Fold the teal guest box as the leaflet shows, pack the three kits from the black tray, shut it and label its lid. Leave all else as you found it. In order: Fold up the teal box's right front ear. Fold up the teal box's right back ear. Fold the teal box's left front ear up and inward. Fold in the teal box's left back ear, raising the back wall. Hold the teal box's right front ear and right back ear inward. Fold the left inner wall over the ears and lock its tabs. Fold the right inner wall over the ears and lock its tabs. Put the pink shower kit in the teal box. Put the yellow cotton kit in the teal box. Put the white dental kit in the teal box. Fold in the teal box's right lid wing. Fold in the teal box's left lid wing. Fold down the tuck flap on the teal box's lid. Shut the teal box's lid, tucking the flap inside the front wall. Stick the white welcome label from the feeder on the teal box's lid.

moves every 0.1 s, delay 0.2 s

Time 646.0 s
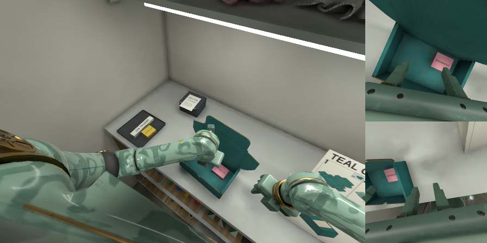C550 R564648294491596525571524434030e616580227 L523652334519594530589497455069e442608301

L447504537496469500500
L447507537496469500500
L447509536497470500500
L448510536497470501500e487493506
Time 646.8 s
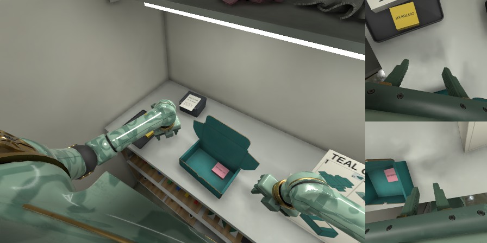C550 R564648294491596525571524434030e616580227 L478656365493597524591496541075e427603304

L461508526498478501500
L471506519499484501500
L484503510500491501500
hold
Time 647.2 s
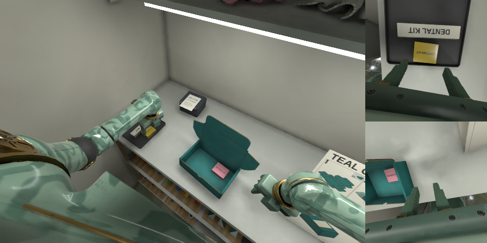C550 R564648294491596525571523434030e616580227 L458660378485598516569499573075e428600309

L500499500
hold
L500502500
L500511500
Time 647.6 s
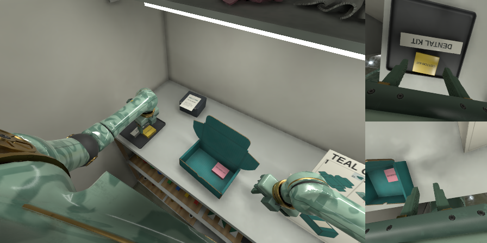C550 R564648294491596525571523434030e616580227 L453661381483597514562500578075e428599310

L500520500
L501523500
L500521500
L500513500
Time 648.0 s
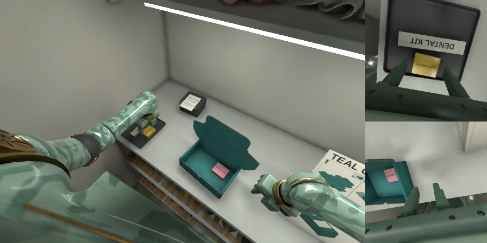C550 R564648294491596525571523434030e616580227 L453666381482597514562500578075e430600310

hold
hold
L500499499500500500497
hold
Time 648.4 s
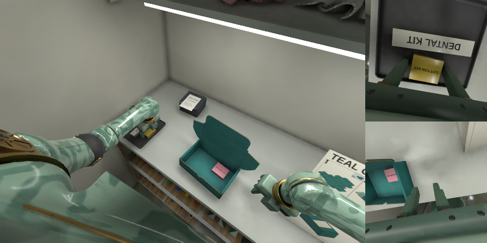C550 R564648294491596525571523434030e616580227 L453672381483597514563500578075e432600311

hold
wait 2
L500500500500500500497
hold
L500500500500501500497
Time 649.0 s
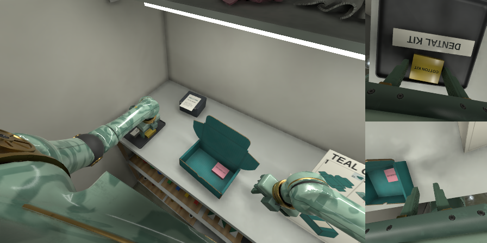C550 R564648294491596525571523434030e616580227 L453672381482597514563500578072e432600310

hold
L500499500500500500497
hold
L500499500500500500497
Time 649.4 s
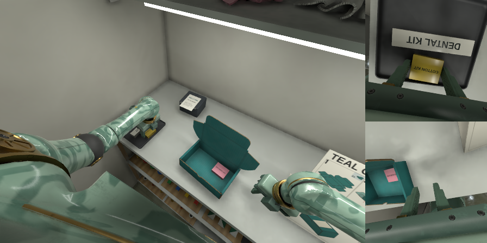C550 R564648294491596525571523434030e616580227 L453672381483597514563500578066e432600311

hold
L500500499500500500497
hold
hold
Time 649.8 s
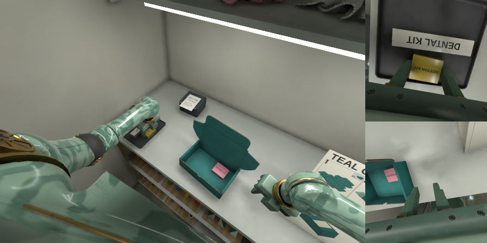C550 R564648294491596525571523434030e616580227 L453672381483597514563500578059e432600311

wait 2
L500487500
L503475498500502500500
L518474489500513499500e488500494
L536478478499526498500e490502491
